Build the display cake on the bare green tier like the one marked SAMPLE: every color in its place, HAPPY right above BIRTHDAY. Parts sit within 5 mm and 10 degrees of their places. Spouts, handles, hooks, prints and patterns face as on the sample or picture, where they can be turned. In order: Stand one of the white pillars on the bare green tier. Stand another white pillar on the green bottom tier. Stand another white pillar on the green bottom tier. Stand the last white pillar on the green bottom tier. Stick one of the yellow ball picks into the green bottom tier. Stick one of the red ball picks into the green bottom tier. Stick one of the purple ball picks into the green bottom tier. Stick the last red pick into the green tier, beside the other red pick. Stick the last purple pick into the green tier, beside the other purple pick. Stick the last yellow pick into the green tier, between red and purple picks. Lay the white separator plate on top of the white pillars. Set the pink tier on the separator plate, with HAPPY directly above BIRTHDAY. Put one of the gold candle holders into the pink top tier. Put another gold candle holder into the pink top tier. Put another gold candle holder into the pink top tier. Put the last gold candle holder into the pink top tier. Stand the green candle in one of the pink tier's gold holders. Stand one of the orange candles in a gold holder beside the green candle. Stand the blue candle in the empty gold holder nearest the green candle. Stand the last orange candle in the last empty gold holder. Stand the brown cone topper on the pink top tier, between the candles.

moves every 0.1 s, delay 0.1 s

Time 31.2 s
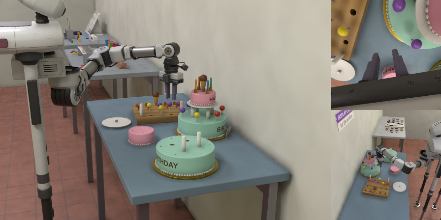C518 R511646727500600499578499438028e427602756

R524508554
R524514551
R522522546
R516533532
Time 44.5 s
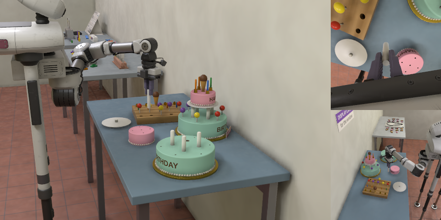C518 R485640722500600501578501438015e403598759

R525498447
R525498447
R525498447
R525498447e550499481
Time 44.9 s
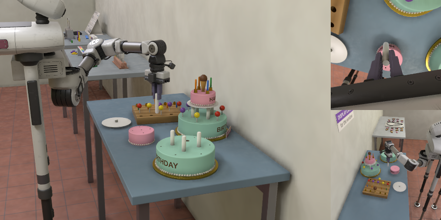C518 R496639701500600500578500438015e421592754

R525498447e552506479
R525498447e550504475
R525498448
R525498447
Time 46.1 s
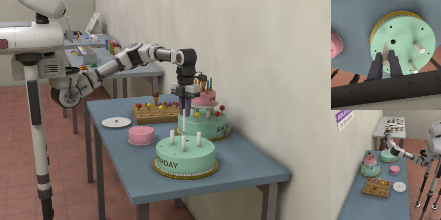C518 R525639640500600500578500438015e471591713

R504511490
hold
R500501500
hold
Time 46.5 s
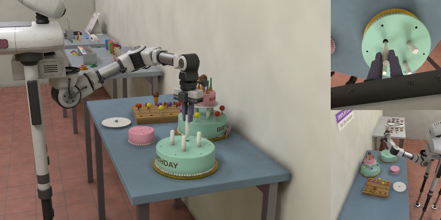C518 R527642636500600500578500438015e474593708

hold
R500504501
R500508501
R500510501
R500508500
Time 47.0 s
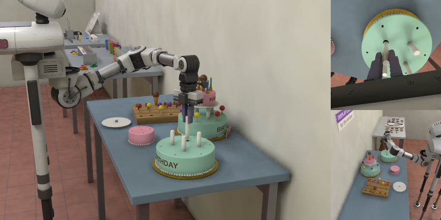C518 R527644636500600500578500437015e475593709

R500506500
R500506500
R500510500
R500515500
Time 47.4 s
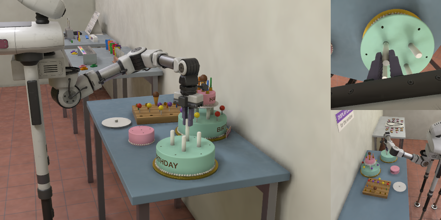C518 R527647636500600500578500438015e475595709

R500518500
R500522500
R500523500
R500522500
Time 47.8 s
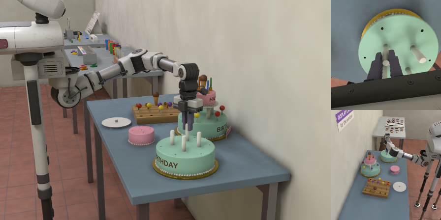C518 R527653636501600500578499438015e476597710

R500516500
hold
hold
R501501500500500500500
hold
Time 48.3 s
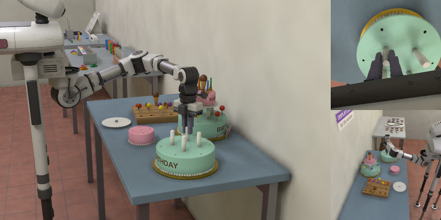C518 R527655636501600500578499438015e476599710

hold
hold
R500500500500500500500
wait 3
R500500500500500500525
hold
hold
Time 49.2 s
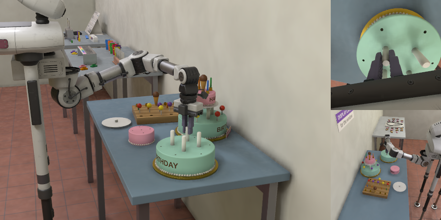C518 R527655636500600500578499438015e476598710

hold
hold
hold
R500499500
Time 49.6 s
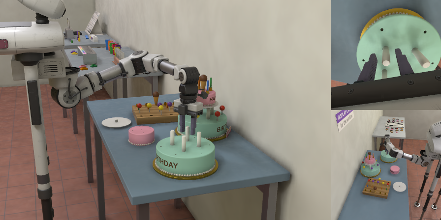C518 R527655636500600500578499438040e476598710

R500493500
R500485502
R498472509
R495465520
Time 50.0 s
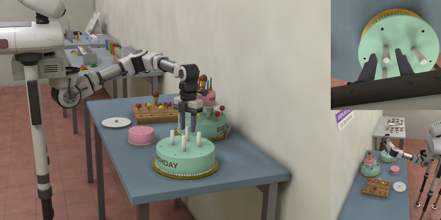C518 R527651636500600500578499438040e476597710

R492471537
R488484549
R487496556
R487502557
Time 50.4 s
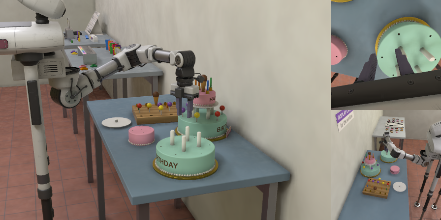C518 R523642652501600500578499438040e468592719

R487505558
R487505558
R486505557
R486505557
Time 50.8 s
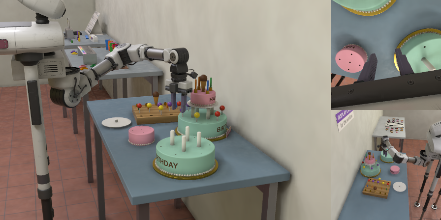C518 R518643675501600500578499438040e455594736

R486505557
R487505557
R487505557
R487505557
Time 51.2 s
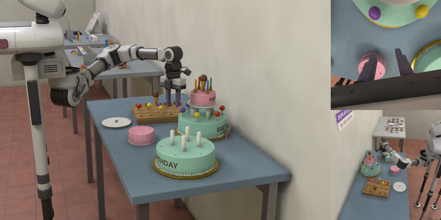C518 R512645697501600500578499438040e441598748

R487504558
R486505557
R487505557
R487505557e469506511
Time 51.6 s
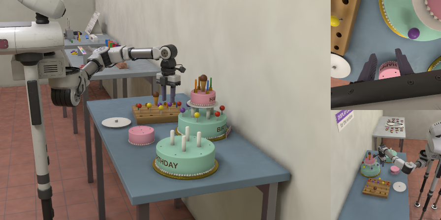C518 R506647720500600500578500438040e427602756

R487506557e471505509
R487510556
R487519552
R489529544
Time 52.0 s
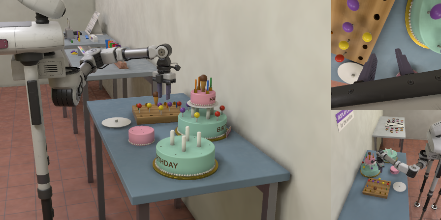C518 R501650743500600500578500438040e415605760

R493538529501500500500
R497540513
R500534503
R500524500
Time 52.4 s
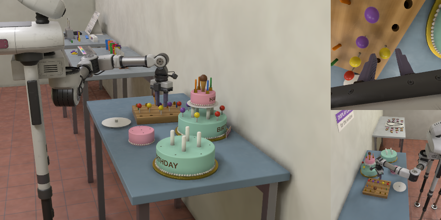C518 R498665753500600500578500438040e409612762

R500512500
hold
hold
R500500500500500500477
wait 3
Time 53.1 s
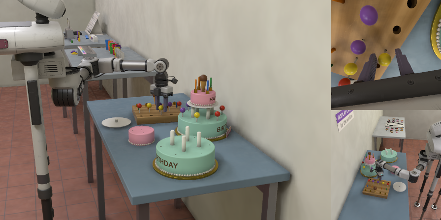C518 R498669753500600501578500438040e409615763

hold
hold
hold
R500493500
R500482500500500500490
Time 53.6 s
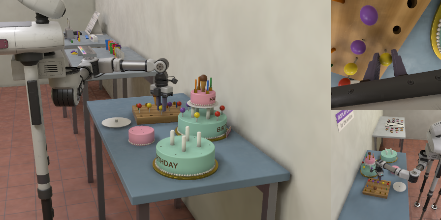C518 R498669753500600501578500438024e409615763

R500467500
R500455499
R497451490
R493455475
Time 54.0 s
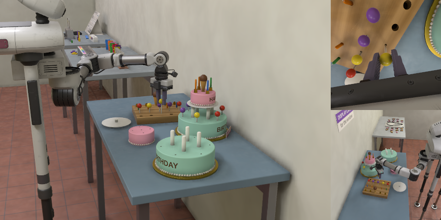C518 R498658753500600501578500438024e409610762

R488467459
R485480449
R483491444
R483496442499500501500
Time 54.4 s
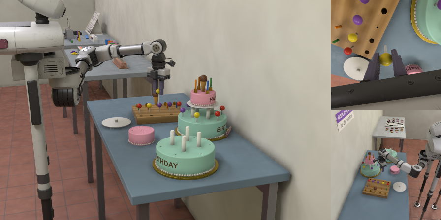C518 R494644739500600501578500438024e408601760

R485498441
R489498440
R495498439
R501498439
